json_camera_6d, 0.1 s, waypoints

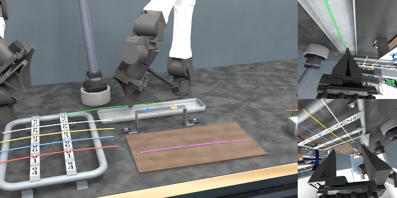R -335 -18 1034, 64 67 37, -4 -45 89, 75. L -55 17 1187, -51 76 41, -10 41 -90, 0. Camera 1377, -2 -92 -39
{"right": {"position": [-0.335, -0.018, 1.034], "rotation": [-0.767, 0.585, 0.263, -0.041, -0.454, 0.890], "gripper": 0.075}, "left": {"position": [-0.055, 0.017, 1.187], "rotation": [0.855, 0.502, 0.131, -0.104, 0.413, -0.905], "gripper": 0.000}}

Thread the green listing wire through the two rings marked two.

{"right": {"position": [-0.335, -0.017, 1.034], "rotation": [-0.770, 0.582, 0.263, -0.041, -0.456, 0.889], "gripper": 0.075}, "left": {"position": [-0.060, 0.019, 1.184], "rotation": [0.855, 0.502, 0.131, -0.104, 0.413, -0.905], "gripper": 0.000}}
